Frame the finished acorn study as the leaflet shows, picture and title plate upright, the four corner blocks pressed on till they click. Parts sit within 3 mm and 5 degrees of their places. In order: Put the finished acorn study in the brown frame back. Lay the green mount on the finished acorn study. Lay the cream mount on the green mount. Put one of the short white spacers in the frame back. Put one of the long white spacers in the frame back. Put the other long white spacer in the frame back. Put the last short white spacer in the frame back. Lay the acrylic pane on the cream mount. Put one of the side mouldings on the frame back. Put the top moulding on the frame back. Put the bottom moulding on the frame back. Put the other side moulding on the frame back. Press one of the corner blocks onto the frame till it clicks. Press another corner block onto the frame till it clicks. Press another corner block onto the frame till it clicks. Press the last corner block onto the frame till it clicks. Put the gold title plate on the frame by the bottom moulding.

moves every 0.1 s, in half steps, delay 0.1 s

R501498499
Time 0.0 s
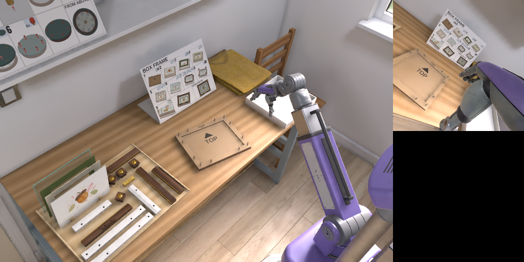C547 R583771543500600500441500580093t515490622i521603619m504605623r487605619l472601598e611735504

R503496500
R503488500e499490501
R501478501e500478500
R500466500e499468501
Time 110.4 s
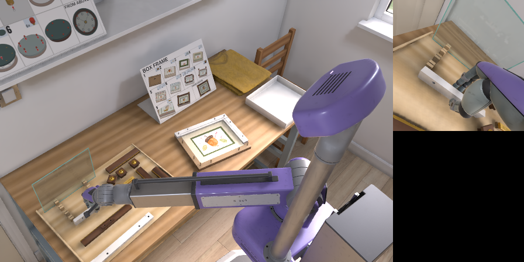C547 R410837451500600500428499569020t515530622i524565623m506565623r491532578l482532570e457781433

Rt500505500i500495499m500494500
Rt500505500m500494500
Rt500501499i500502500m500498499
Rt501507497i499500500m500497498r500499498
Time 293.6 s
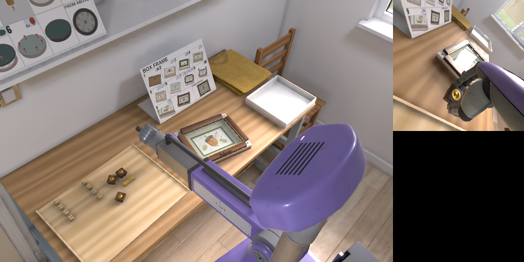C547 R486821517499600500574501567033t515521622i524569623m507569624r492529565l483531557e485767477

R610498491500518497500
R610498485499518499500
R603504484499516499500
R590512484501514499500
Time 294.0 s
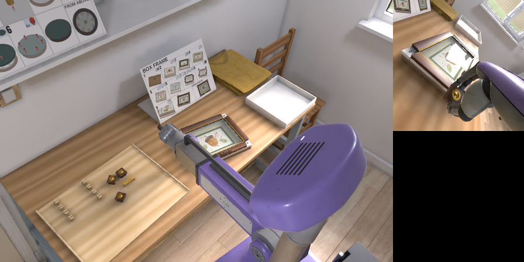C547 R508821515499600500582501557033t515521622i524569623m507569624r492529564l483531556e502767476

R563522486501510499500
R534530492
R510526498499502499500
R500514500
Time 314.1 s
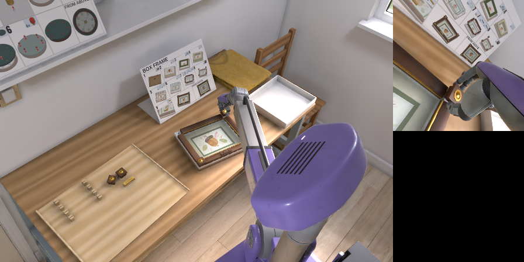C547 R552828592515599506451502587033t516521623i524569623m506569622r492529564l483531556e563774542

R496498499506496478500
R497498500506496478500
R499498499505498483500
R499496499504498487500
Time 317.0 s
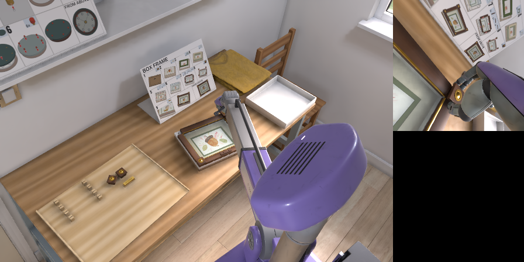C547 R552831592534593512450507586033t515522622i524569623m507570622r492529564l483531556e554777540

Rt500499500i500501500m500501500r499500500l499500500
Rr499500500l501500500
R501498499t500499500m500501500r500500499l501500500
Ri500501500r501500500l501500500
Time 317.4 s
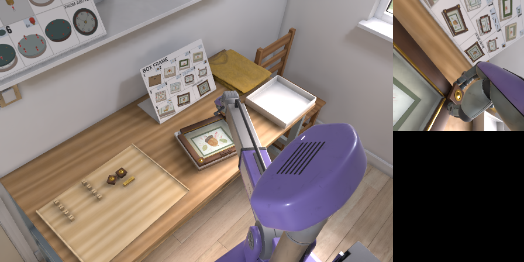C547 R552831592534593512450507586036t514520622i524571623m507572622r491529564l482531556e554777540

Rt501497500i500503500m500503500
Rt501494500i500508500m500506500r500500503l500500505
Rr499501507
Rt500497499r499501505l500500507
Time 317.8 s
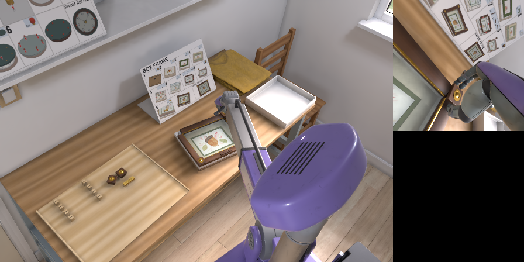C547 R552831592533593512450507586045t515516622i524576624m507576622r492529566l483531558e554777540

Rt500500499i500501500l500501509
Rt500502500r500502505
Rl500501504
Rr500501503l500501502
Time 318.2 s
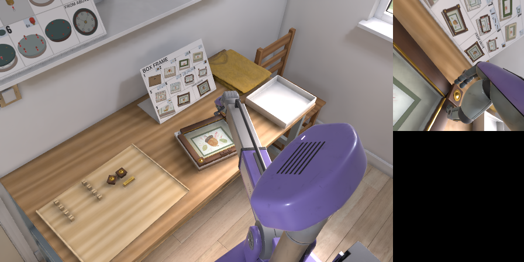C547 R552831592533593512450507586048t515516622i524578623m507578623r492531574l482531566e555777540

Rt500501500r500500502l500501502
Rr500500502l500501502
Rr500500502
Rl500500502
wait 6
R501492499
R501480499
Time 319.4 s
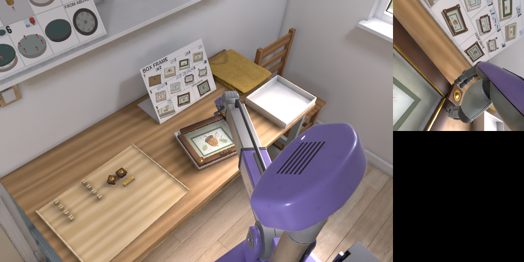C547 R552831592533593512450507586046t515517622i524578623m507578623r492531578l482532570e554777539

R501468496500500503500
R505472491498500511500
R512482487493500520500
R517492483490502529500
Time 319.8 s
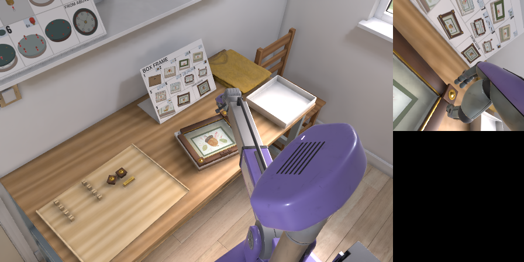C547 R552827591529595511450505586046t515517622i524578623m507578623r492531578l482532570e556773539

R519494479489502533500
R519496479489502533500
R517498481489500530500
R511506488493500520500
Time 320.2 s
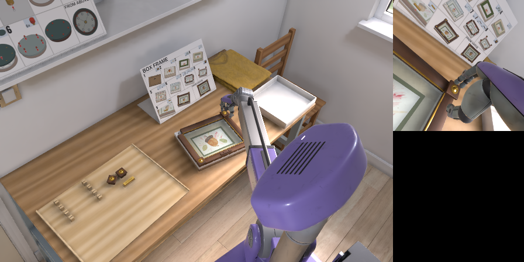C547 R555826587508600503450501587046t515517622i524578623m507578623r492531578l482532570e567772539

R507512493496500513500
R501516496
R503518497
R501518499
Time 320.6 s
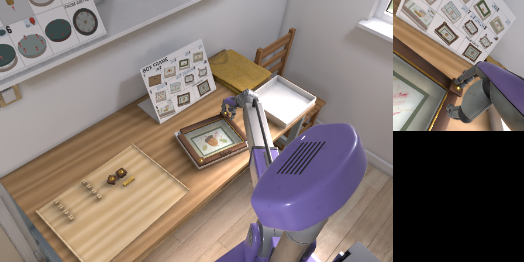C547 R556828586499600501450499586046t515517622i524578623m507578622r492531578l482532570e573774539

R500522497i500500499
R500522497i500499499m499499501
Rm499500502
hold
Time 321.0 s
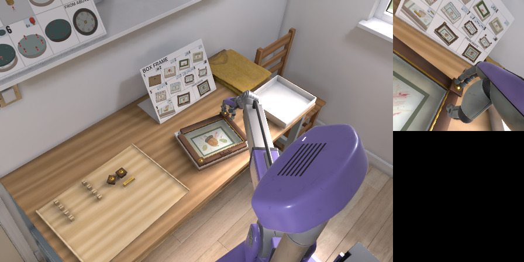C547 R556829586499600503450497587047t515517622i524579623m506578621r492531578l482532570e573776538

R501518499494500498500i500499500
Ri500499500m500500503
R501506499
R501488499
R480470495
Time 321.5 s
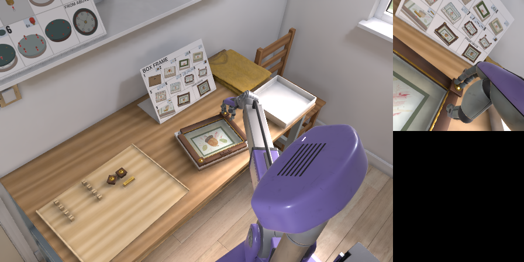C547 R556829586499600503450497586046t515517622i524578623m506578623r492531578l482532570e573775538

R448452489497498497500
R409456475499494499500m500500499
R385476467500494500500
R372492461500492500500
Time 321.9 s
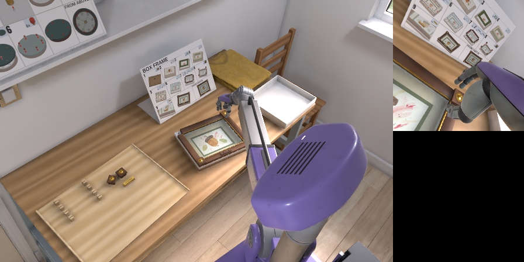C547 R546822584500600501448499586046t515517622i524578623m506578624r492531578l482532570e565768537

R370498454500492500500m500500499
R372498448499492501500
R375500445499492501500
R378498442500492500500
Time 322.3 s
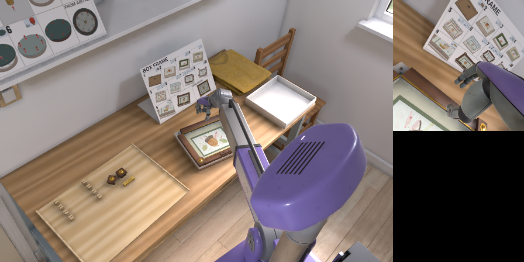C547 R520821575500600500444500583046t515517622i524578623m506578623r492531578l482532570e543768529

R380498436500492500500
R383498430500492503500
R383498427500492503500
R388498424499492501500
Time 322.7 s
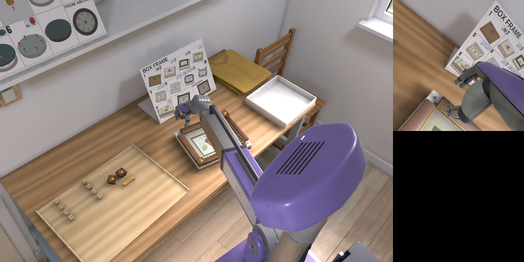C547 R495821562500600501439500580046t515517622i524578623m506578623r492531578l482532570e523768518

R389498420500492500500
R392498414500492500500
R396496410499492501500
R401496407499492501500
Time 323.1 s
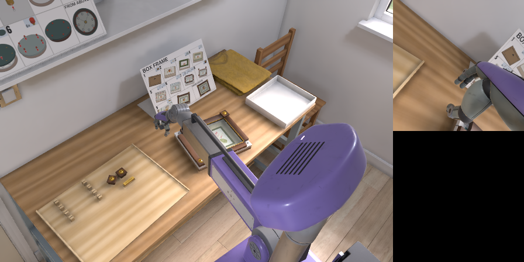C547 R472821545501600501435500576046t515517622i524578623m506578623r492531578l482532570e504768504

R404498404499492501500
R409498400500492500500
R412498395500492503500
R416498390500490503500
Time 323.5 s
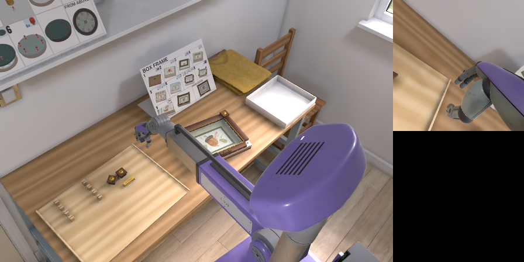C547 R452821526501600500431500573046t515517622i524578623m506578623r492531578l482532570e489767488

R423498391499490501500
R435508405
R452522422499494501500
R472534451
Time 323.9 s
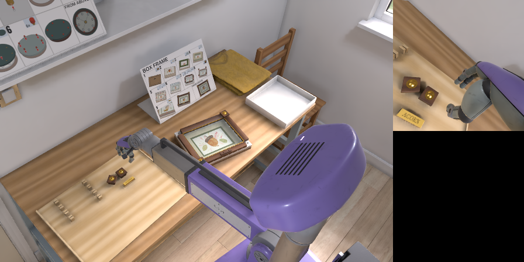C547 R436822504500600501427499569046t515517622i524578623m506578623r492531578l482532570e477768470

R489538479
R498530496
R503514500
hold
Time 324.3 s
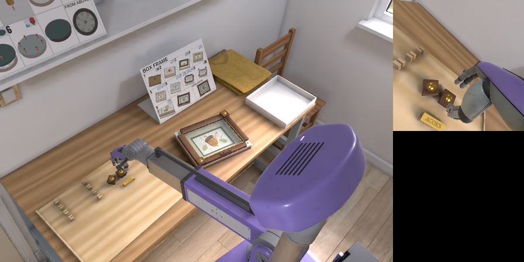C547 R432829498500600500426499567046t515517622i524578623m506578623r492531578l482532570e474774465

hold
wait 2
R504498501
R506498502
hold
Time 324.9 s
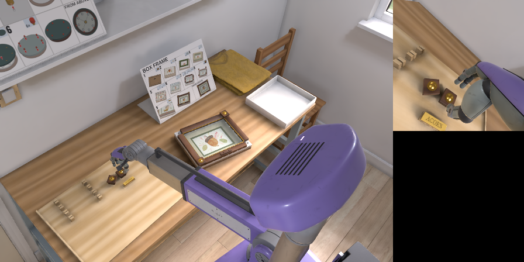C547 R432829498499600500426499567046t515517622i524578623m506578623r492531578l482532570e474774465

hold
R503500500
R503510500
R503522500
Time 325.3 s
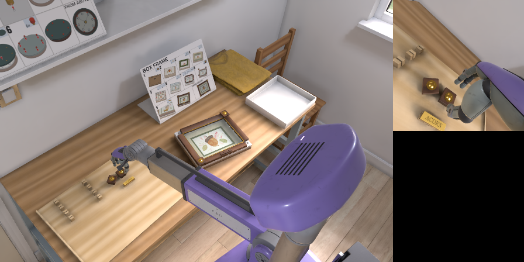C547 R433830498499600500426499567046t515517622i524578623m506578623r492531578l482532570e474775465

R503528500
R503528500
R503524500
R503520500
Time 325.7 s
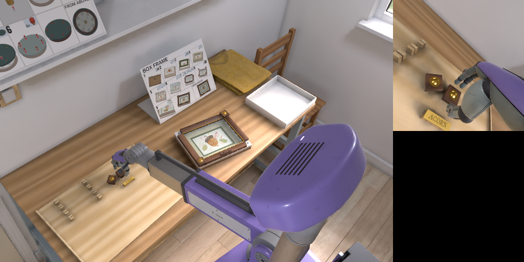C547 R433836498499600500426499567046t515517622i524578623m506578623r492531578l482532570e474779466

R503512500
hold
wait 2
Rt500502500i500497500m500497500
Rt500504500i500495500m500495500
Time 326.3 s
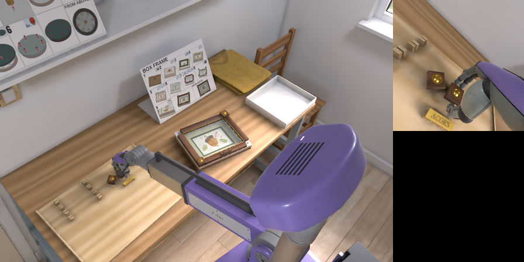C547 R433838498499600500426499567046t515517622i524578623m506578623r492531578l482532570e474782466

hold
Rt500504500i500497500m500495500
Rt500503500i500497500m500495500
Rt500504500i500497500m500495500
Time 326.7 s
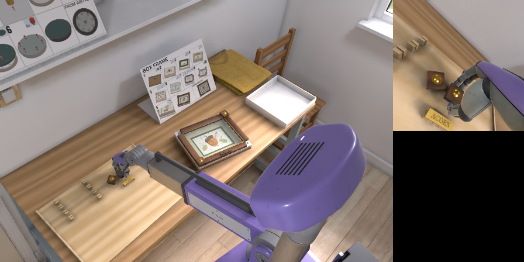C547 R433838498499600500426499567037t515521622i524573623m506572623r492531578l482532570e474782466

Rt500499500m500501500
Rt500502499i500502500m500499499
Rt501508498i499499500m500496499r500500498l501500499
Rt501515497i499496500m500492498r500499496l501499496
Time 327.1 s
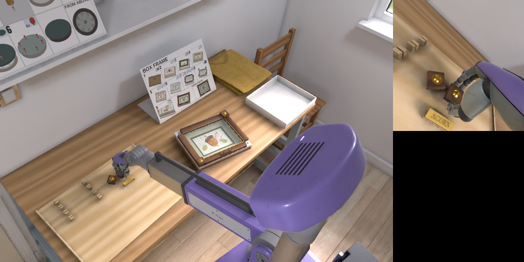C547 R433838498499600500426499567036t515521622i524572623m506572623r492531578l482532570e474782466

Rt501517496i499493499m500490497l502499496
Rr500499496l502499496
R500488500t501516496i499492499m500489497r500499496l502500496
R500470500r500499496l501500496
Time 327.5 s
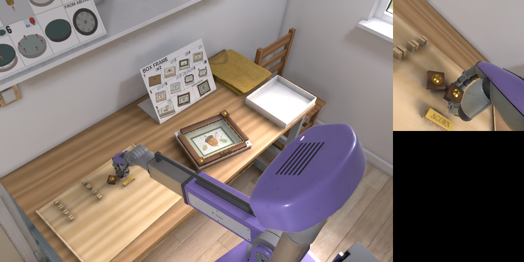C547 R433838498499600500426499567033t515523622i523572623m506571623r492530574l483531565e474782466

R503444503r500499496l501499496
R509422508i500493499r500499496l500499496
R521422527500504500500r500499496l500500496
R541444556500508500500r500499496
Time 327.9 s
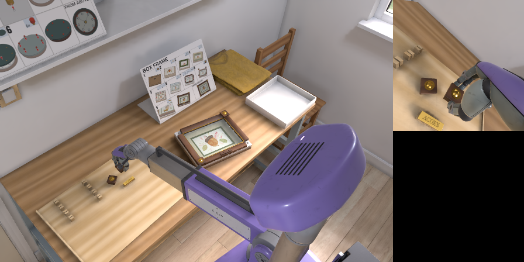C547 R433826499499600500426499567033t516523622i523571623m507571623r492529569l483530560e475774466

R558472576500510500500r500500496
R567488587500510500500
R570496584500510500500
R571498582500512500500m499490497r500500497l501500499
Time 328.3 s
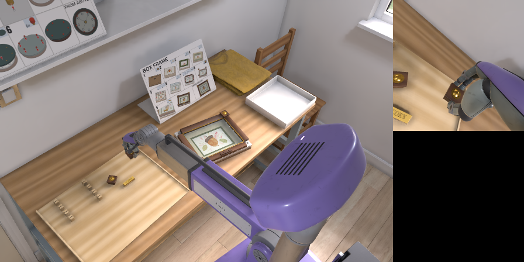C547 R444821515499600500431499572033t515523622i524571623m507571623r492529566l483531557e482767477

R575498581501512499500
R578498578501512499500
R581498575501512499500
R582496573500512500500
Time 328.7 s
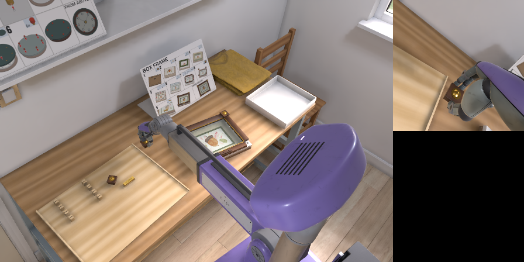C547 R459821531500600500437500578033t515523622i524571623m506571623r492528564l484531556e493768490

R585496570501510501500
R586498569501510501500
R589498566501510499500
R589498563501512499500
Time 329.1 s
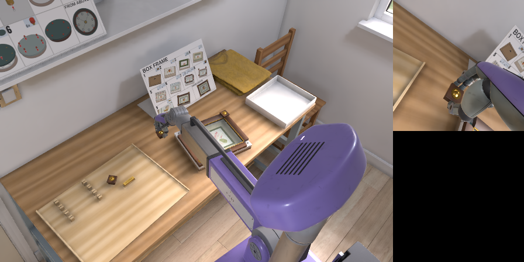C547 R476821546499600500443499582033t515523622i524571623m506571623r492528564l484531556e506768502

R584502556501510499500
R578510548500510500500
R556520534
R529528515
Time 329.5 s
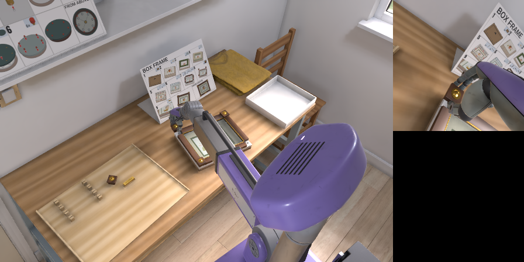C547 R492823557499600500449500586033t515523622i524571623m506571623r492528564l484531556e518769511

R509526502501502499500
hold
R501502499
hold
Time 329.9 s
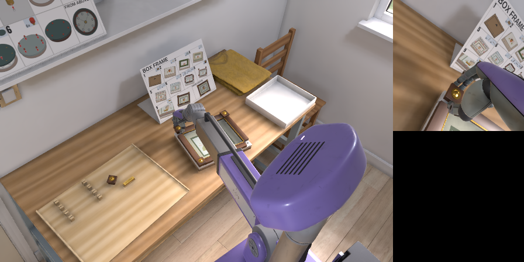C547 R494827559500600500450500586033t515523622i524571623m506571623r492528564l484531556e521773513

Rt500517496l500500501
hold
hold
R500496497
hold
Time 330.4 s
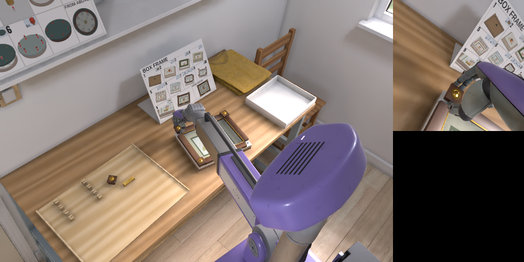C547 R494827559500600500450500586033t515523622i524571623m506571623r492528564l483531556e521773513

R500498497
hold
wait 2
R501498499501498501500
R504498498
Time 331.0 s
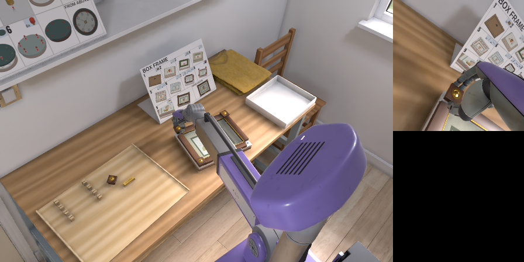C547 R494827558500600500450500586033t515523622i524571623m506571623r492528564l483531556e520773513

R504502498502498504500
R503504500
R501506499
R501508499
